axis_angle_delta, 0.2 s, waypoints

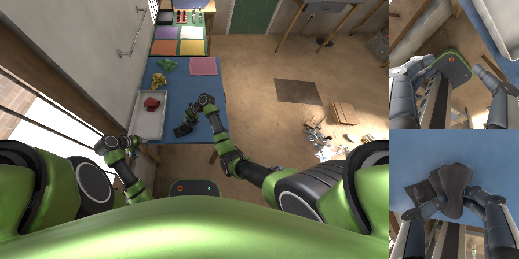R 529 30 807, -2 12 -99, 22 -97 -12, 17, tips 0 -17 144, 12 16 146, -12 17 146. L 330 312 842, 0 0 -100, 71 -71 0, 65, tips 0 42 146, 12 -41 147, -12 -41 147. Base. Head 0 63. Camera 96 1 1575, 45 0 -89, 0 -100 0

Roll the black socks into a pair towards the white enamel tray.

right position: -0.2 0.5 0.9; rotation: -0.90 -0.27 0.34 8.9; gripper: 1.2; thumb: 0.0 0.3 0.0; index: 0.0 -0.3 -0.1; middle: 0.0 -0.3 -0.1
left position: 0.0 0.0 0.0; rotation: 0.30 0.10 -0.95 0.9; gripper: 6.6; thumb: 0.0 0.0 0.0; index: 0.0 0.0 0.0; middle: 0.0 0.0 0.0
base: 0.0 0.0 0.0
head: 0.1 0.0
